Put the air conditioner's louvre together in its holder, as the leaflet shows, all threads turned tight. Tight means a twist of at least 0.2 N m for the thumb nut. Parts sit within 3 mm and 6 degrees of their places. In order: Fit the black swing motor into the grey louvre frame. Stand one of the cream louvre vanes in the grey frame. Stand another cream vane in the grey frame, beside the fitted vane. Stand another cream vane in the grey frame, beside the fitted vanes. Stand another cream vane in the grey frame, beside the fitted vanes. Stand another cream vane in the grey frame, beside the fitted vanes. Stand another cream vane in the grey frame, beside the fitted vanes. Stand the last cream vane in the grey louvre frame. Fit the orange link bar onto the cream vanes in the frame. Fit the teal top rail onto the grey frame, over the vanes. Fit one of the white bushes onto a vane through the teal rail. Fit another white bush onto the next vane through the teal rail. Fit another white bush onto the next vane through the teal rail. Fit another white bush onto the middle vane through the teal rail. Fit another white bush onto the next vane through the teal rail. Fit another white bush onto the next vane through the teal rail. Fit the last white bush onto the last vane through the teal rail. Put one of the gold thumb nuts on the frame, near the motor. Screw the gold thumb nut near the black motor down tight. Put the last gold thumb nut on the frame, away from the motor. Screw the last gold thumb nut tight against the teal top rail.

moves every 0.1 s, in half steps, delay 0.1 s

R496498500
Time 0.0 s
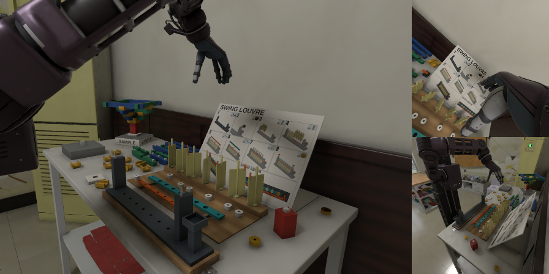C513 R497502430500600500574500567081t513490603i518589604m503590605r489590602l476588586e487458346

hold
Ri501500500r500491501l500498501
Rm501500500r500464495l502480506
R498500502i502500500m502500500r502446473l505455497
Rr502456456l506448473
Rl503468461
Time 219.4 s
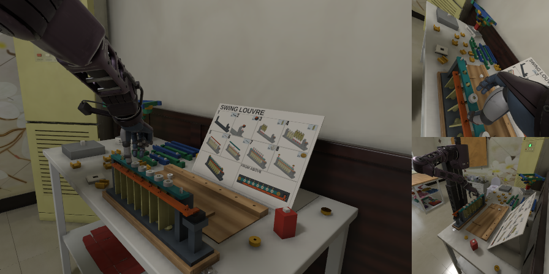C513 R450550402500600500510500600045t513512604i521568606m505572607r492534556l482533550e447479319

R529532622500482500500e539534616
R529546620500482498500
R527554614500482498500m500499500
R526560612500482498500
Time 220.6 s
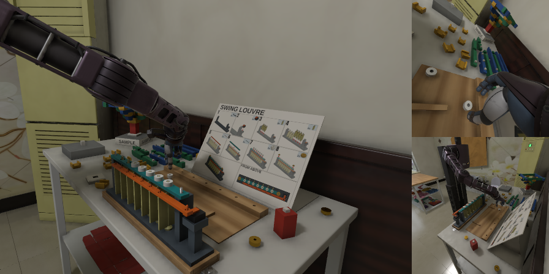C513 R464576460499600500479500598042t513512604i520566605m506566605r492534556l482533550e444504384

hold
R498502500
hold
hold
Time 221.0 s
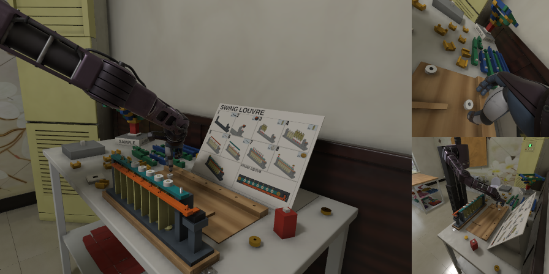C513 R464578460500600500479500598042t513512604i520566605m506566605r492534556l482533550e443505385

hold
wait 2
R498512500t500505500i500495500m500495500
R496526500
R496536502i500495500m500495500
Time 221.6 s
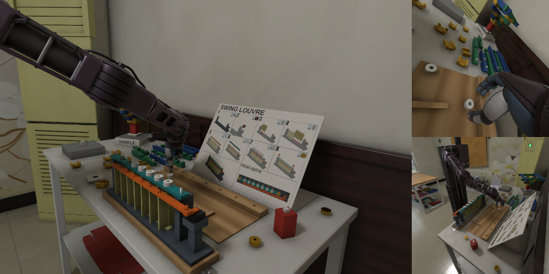C513 R464579460500600500479500598038t513514604i520564605m506564605r492534556l482533550e443505386

R498536502t500504500i500495500m500495500
R498528502i500495500m500495500
R496518500t500503500i500495500m500495500
Rt500504500i500495500m500495500
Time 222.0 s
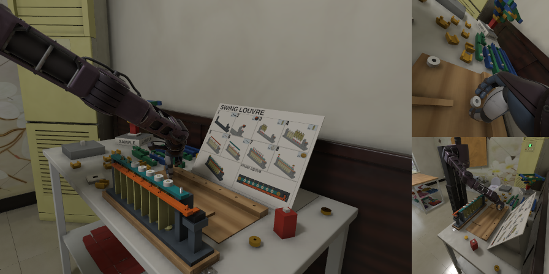C513 R464586460500600500479500598027t513518604i520558605m506558605r492534556l482533550e438509391

Ri500495500m500495500
Rt500504500i500495500m500495500
R498498500t500504500i500495500m500494500
Rt500504500i500495500m500494500
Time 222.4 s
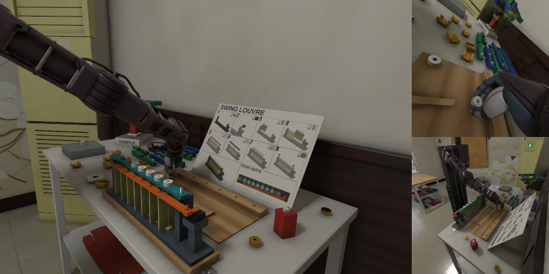C513 R464586460500600500479500598017t513522604i520552605m506552606r492534556l482533550e437510392

Rt500499500m500499500
R498494500t500505499i499498499m500498498r500500499
R498486498t501511497i498497498m499496497r500500498l500500498
R493470486t501516496i498496498m499494497r500500497
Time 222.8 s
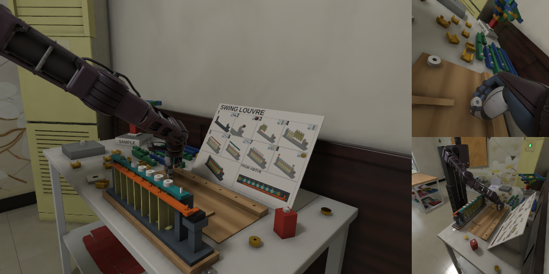C513 R464586460500600500479500598015t513522605i520550605m506550605r492534555l482533550e437509392

R486456469t501514496i499495498e557470421
R473442442i499493498r500500498l501500498e566452392
R463432420r500500498
R454424403t500512497r500500498l501500498
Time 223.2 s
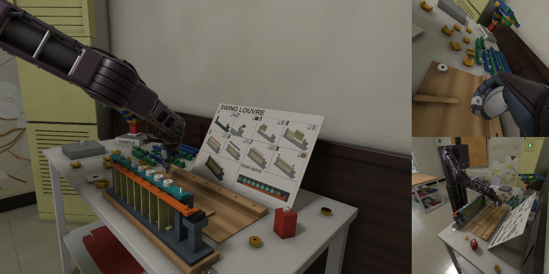C513 R461577452501600500479500598013t513525604i520550605m505550605r492534552l483533547e447504378

R450420397498498502500
R450418391r500500498l500500498
R450420393
R452428393
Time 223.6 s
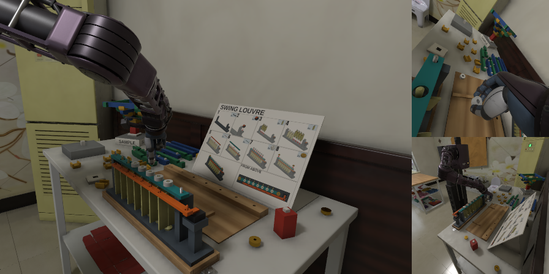C513 R452561432500600500479501598013t513524604i520550605m505550605r492534550l483533545e455491353

R452436395r500501498l500501498
R463454418
R473470442
R486490471
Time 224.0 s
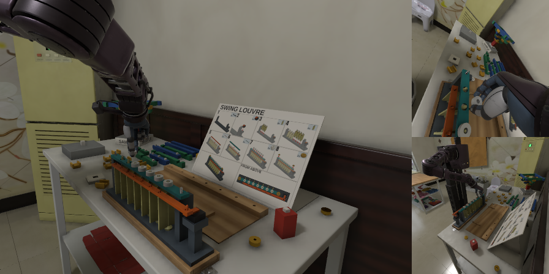C513 R444550413500600500479500598013t513524604i520550605m505550605r492534548l482534543e452482331

R493500490t499508498i499495499m500496499r499501499l500501499
R498504498
R498502500
Ri499495498r500501499
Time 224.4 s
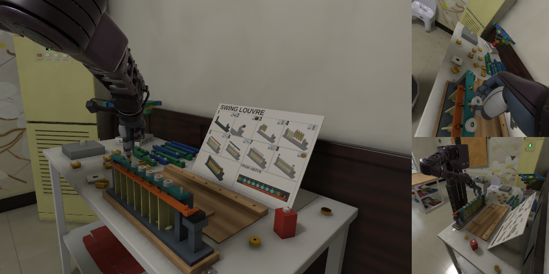C513 R443550411500600499478501598014t512524604i520550606m505550606r491535547l482535543e451481327

hold
R498500502
hold
hold
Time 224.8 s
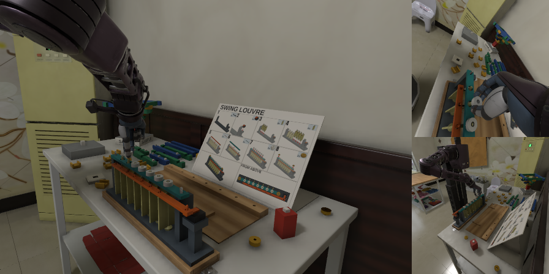C513 R443550411500600499478501598014t512524604i520550605m505550606r491536547l482535542e451481327

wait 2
R496500502
R496500504
R496504504
R498508504t501509498
R498510502
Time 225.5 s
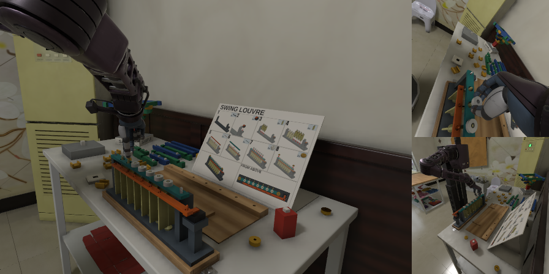C513 R443550411500600499478501598014t512524604i520550605m505550606r491536547l482535542e451481328

R498510500
R498510500
R498512500
R498512502
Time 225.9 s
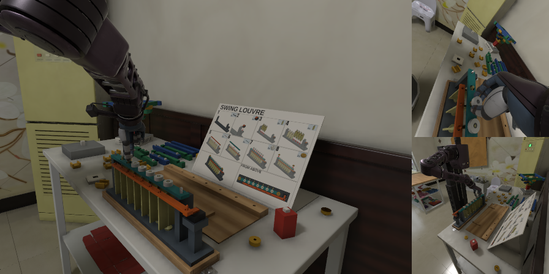C513 R443552411500600499478501598014t512524604i520550605m505550606r491536547l482535542e451482328

R498512502
R498510502
R498512500
Rt502511497i499495498m500495497
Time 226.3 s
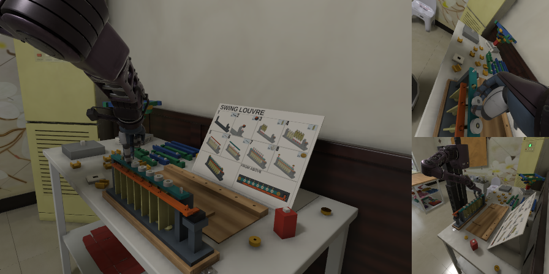C513 R443554411500600499478501598013t512524604i520550605m505550606r491536547l482535542e451483329

R500500502t502512496i499494498m500494497
R498498500500500500500t503513496
hold
hold
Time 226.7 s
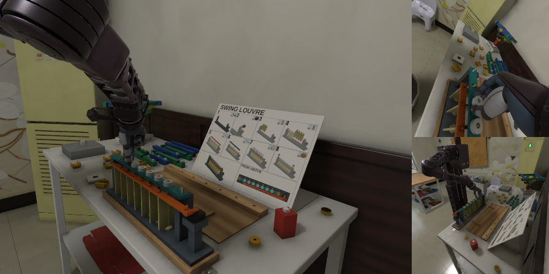C513 R443555411500600499478501598013t512524604i520550605m505550605r491536547l482535542e451484329

Rt501512497
hold
hold
Rt500506499i499497499m500497499
Rt500499500i500501500m500501500
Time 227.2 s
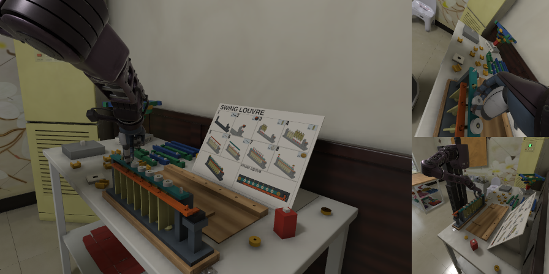C513 R443555411500600500478500598013t513524604i520550605m505550605r491536547l482535542e451483329

R498502500t500498500i500503500m500503500
Rt500496500i500504500m500504500
Rt500489500i500514500m500514500r500499502l500499502
Rt500488500i500516500m500515500r500499503l500498504
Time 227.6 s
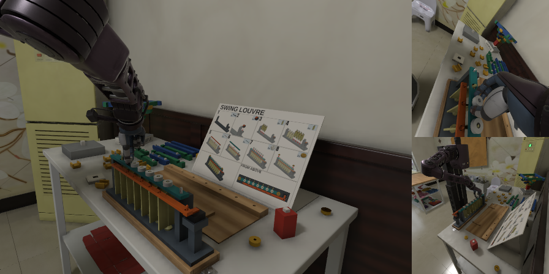C513 R443555411500600500478500598018t513522604i520553605m505553605r491536547l482535542e451484329

Rt500493500i500516499m500511500r500498506l500499503
Ri499511499r500500504l501499505
Ri500503500r500500502
Ri500497501r500500502
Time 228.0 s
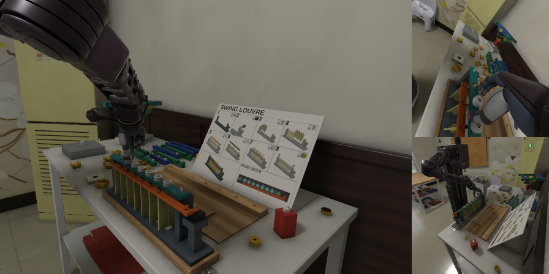C513 R443555411500600500478500598044t513512604i520570605m505566605r492534552l482533546e451484329

R498498502i500495501m501500500
Rr500500502l500500501
R498494502r500500502l500500501
R498488502
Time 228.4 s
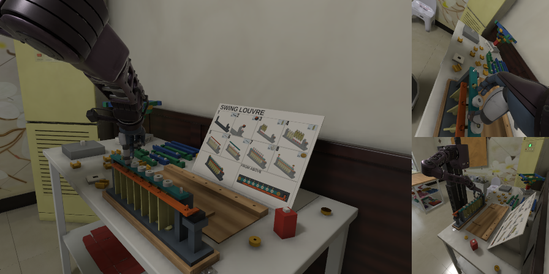C513 R443555411500600500478500598042t513512604i520567605m505567605r492534554l482533549e451484329

R498482500
R498480500
R500482492
R503488478
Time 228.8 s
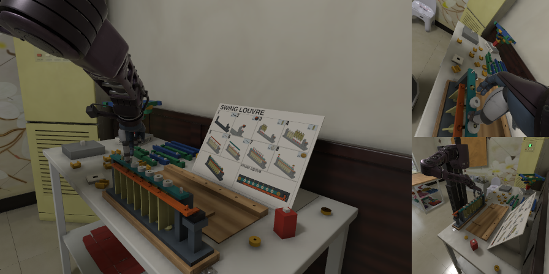C513 R443552411500600500478500598042t513512604i520567606m506567605r492534555l482533550e451482328

R506494468
R506500466
R503506476
R501510488
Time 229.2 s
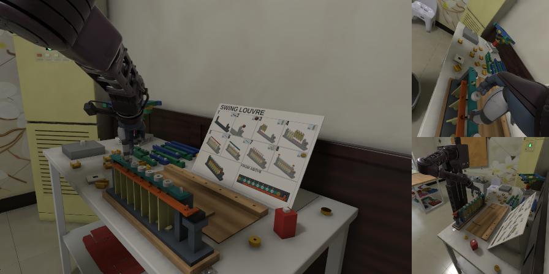C513 R444551406500600500478500598042t513512604i520567606m506567605r492534555l482533550e449480323

R500514498
R500520500
R500526500m499500501
R500534498
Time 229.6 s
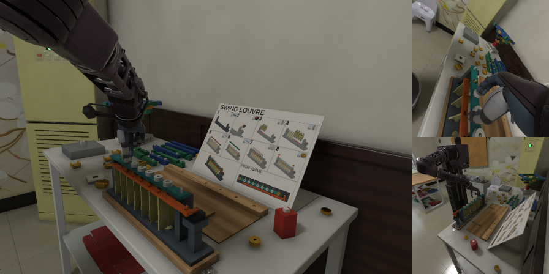C513 R444552405500600501478499598041t513512604i520566605m506566604r492534555l482533550e449480322

R500530500
Ri501501500
R502526498i501502501m500503502
Ri501503501m500504502
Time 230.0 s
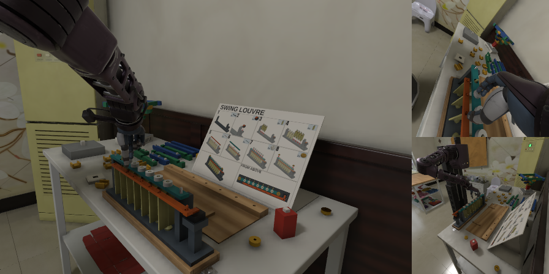C513 R444553405500600503478497598040t513512604i519564604m505564604r492534555l482533550e449481323

Rm500505502
R500524496i501504501
R500514496i501504502m500506503
R500504498i501504502
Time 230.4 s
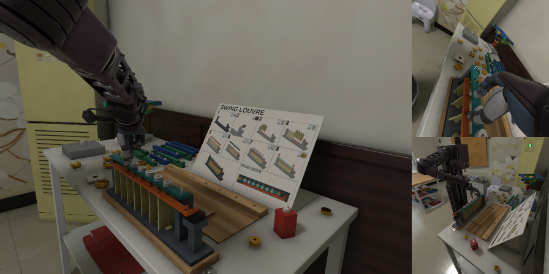C513 R444553405500600503478497598040t513512604i520565604m505565604r492534555l482533550e448481323

R500494500i501504501m500506502
R500486508
R494476530498502498500i500500499
R487472555498504500500i500498499m500498499
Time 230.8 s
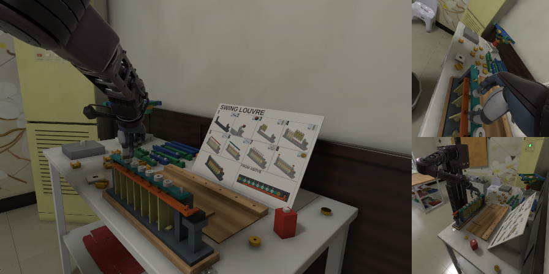C513 R445551405500600500478500598045t513512604i520569606m505571607r492534555l482533550e448480322

R481486589500508500500m500496499
R477512613500512500500
R475542621500512500500
R475564617500512500500e507564617
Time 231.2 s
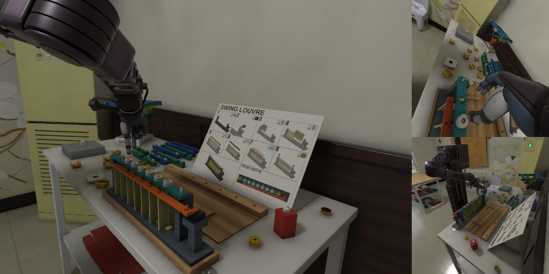C513 R441551423500600500484500599042t513512604i520567605m505567606r492534555l482533550e453485335

R475576613500510498500e495566614
R476582607500510498500e481568611
R478582601500510498500e470566602
R481576589502510498500e465558590
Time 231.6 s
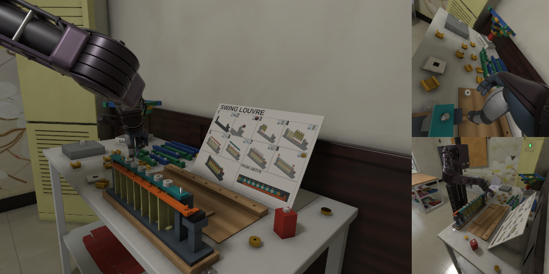C513 R437565444499600499491501600042t513512604i520567605m505567606r492534555l482533550e452498357

R486560561
R492542536502504498500
R495526514
R498514504
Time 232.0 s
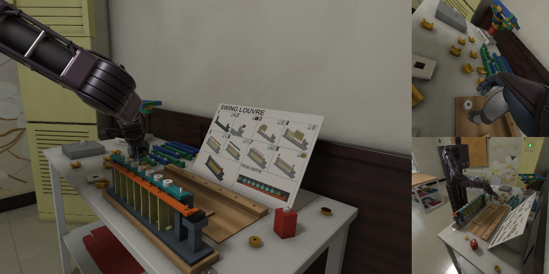C513 R435576456500600500495500600042t513512604i520567605m505567606r492534555l482533550e447506371

R498506500500500500500
hold
R498500500
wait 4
R498514500t500505500i499495501m500495500
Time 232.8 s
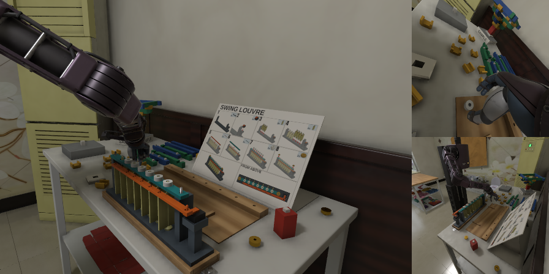C513 R435577456500600500495500600042t513512604i520567605m505567606r492534555l482533550e446507372

R500528500
R500538500i500495500m500494500
R500538502t500504500i500494500m500494500
R498528500t500504500i500494500m500494500
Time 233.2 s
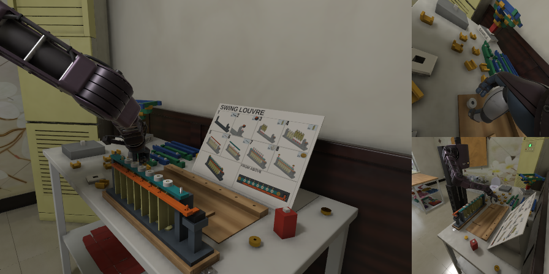C513 R435582456500600500495500600033t513516604i520562606m505562606r492534555l482533550e444509373

R498516500t500504500i500494500m500494500
Rt500504500i500494500m500494500
Rt500504500i500494500m500494500
Rt500505500i500494500m500494500
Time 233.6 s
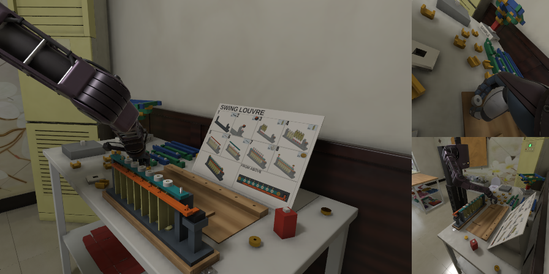C513 R435586456500600500495500600022t513521605i520555606m505555606r492534555l482533550e443511374

Rt500505500i500493500m500494500
Rt500501499i500496499m500498499
Rt500506498m500497498
R498496500t501512496i499496498m500496497r500500498l500500498
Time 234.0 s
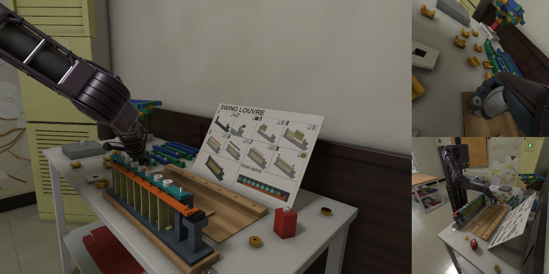C513 R435586456500600500495500600015t513522605i520550606m505550606r492534555l482533550e443511374

R498488500t501512497
R498464496m500495498r500500498l501500498
R499440486i499495498r500500498l501500498
R501420454r500500498
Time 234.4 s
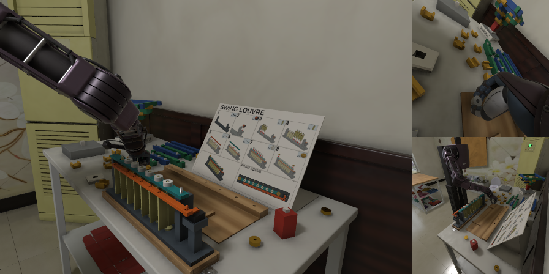C513 R435583455500600500495500600014t513524604i520550606m506550605r492534553l482533548e444510373

R501410420r500500498l500500498
R502406396t501512497i499494498m499494497r500500498l500500498
R501410386t501513496m499493497r500500498
R501416386t502514496r500500498l500500498
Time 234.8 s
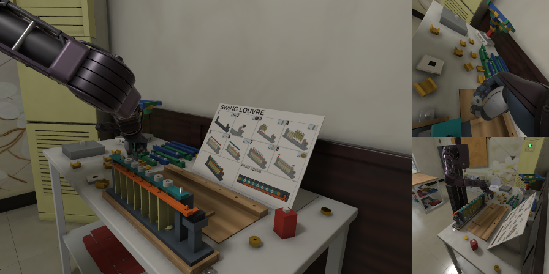C513 R436567442500600500495500600014t513524604i520550605m506550605r492534551l482533546e450502357

R500424394i498493498r500500498l500501498
R501442418r500501498
R499462444
R500484472
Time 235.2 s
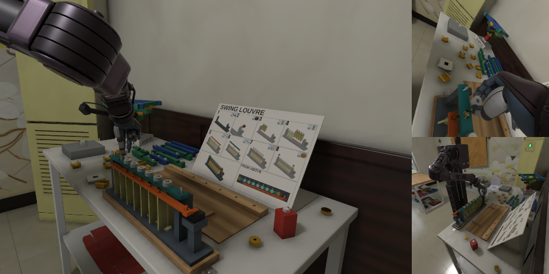C513 R437552422501600500495500600013t513524604i520550606m505550605r492534549l482534544e452490336

R499498490
R498504498r499501499l500501499
hold
hold
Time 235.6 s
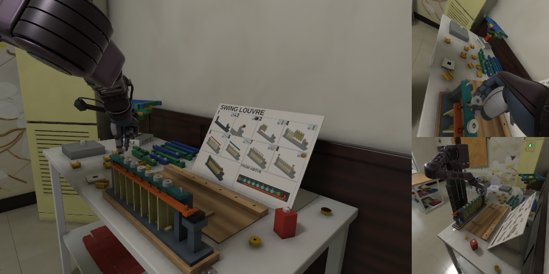C513 R437550418500600500495500600013t513524604i520550606m505550605r492535548l482534543e451488332

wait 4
R498500500
R496500498
R496502498
R496506498
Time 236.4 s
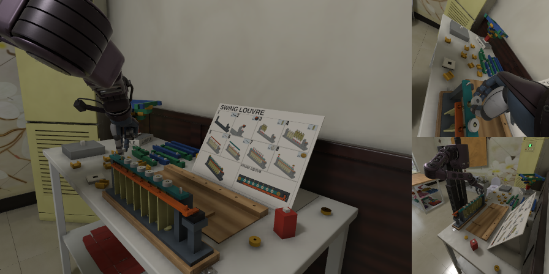C513 R436550417500600500495500600013t513524604i520550606m505550605r491536547l482535543e451488332

R498510500e502498502
R498512502
R498510502
R498510502
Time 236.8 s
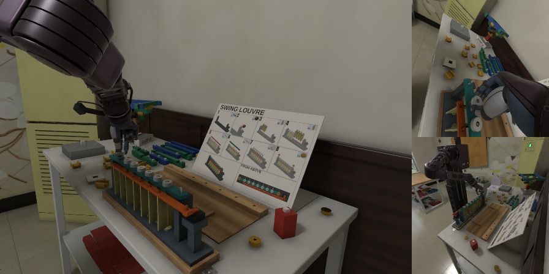C513 R436552417500600500495500600013t513524604i520550606m505550605r491536547l482535543e451488332

R498510500
R498512500t500513496r500501500
R498512500
R498512500
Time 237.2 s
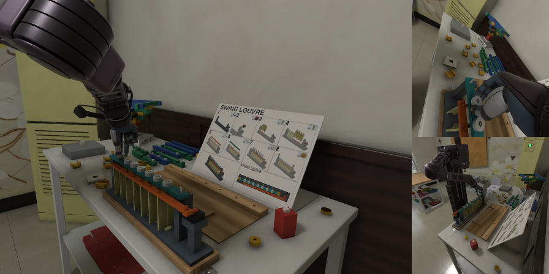C513 R436554417500600500495500600013t513524604i520550606m505550605r491536547l482535543e451489332

R498510500
R500498500
hold
hold
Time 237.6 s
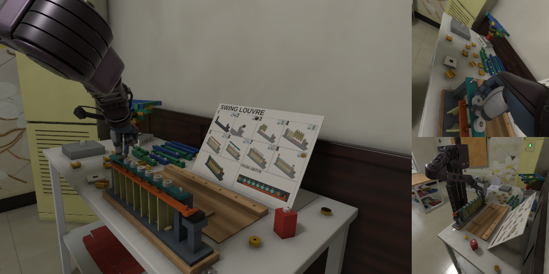C513 R436554417500600500495500600013t512524604i520550606m505550605r491536547l482535543e451489332

hold
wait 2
Rt501507499i499496499m500496499
R498502502t500501500i500499500m500499500
Rt500498500i500502500m500502500
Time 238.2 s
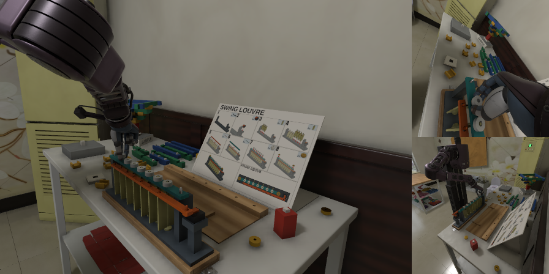C513 R437554417500600500495500600013t512524604i520550606m505550605r491536547l482535543e451489332

Rt500497500i500504500m500504500
Rt500491500i500513500m500512500r500500501l500500501
Rt500486500i500517499m500516499r500498503l500499503
Rt500492500i500512499m500512499r500498506l500498505
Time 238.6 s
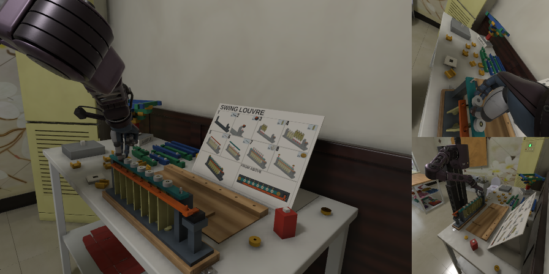C513 R436555417500600500495500600023t512520604i520555606m505555606r491536547l482535543e451489332

Rm500506500r500499504l500499503
Rr500500503
Rr500500502l501500501
hold
R498498500m500499500r500500502
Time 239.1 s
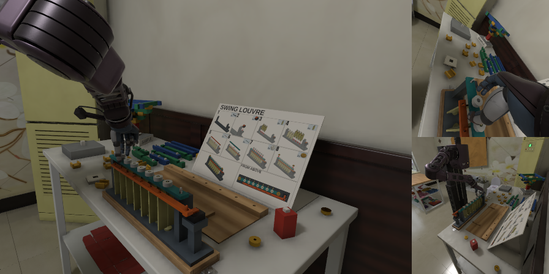C513 R436555417500600500495500600043t512512604i520567605m505567605r491534553l482533547e451489332

R498494500l500500501
R498488500l500500501
R498484502r500499501l500500501
R498482502l500500501
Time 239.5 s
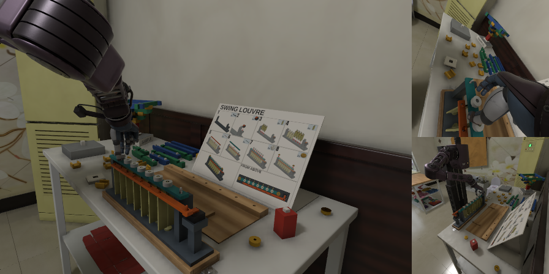C513 R436553417500600500495500600042t512512604i520567605m505566605r491534555l482533549e451489332

R498482494
R497486480
R498492470l501500501
R498498468
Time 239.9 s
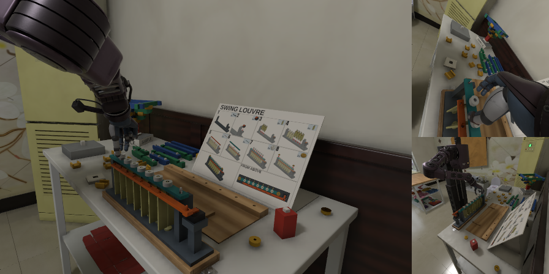C513 R436550415500600500495500600042t512512604i520567605m505566605r491533556l482533549e451487330

R498504474
R499512486
R498516496
R498520500
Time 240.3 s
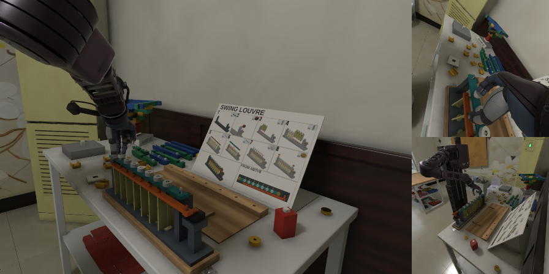C513 R436551411500600501495499600042t512512604i520567605m505566605r491533556l482533550e449485325

R498526500
R500532498
R500536496i500500501m501502503
R500536494492502502500
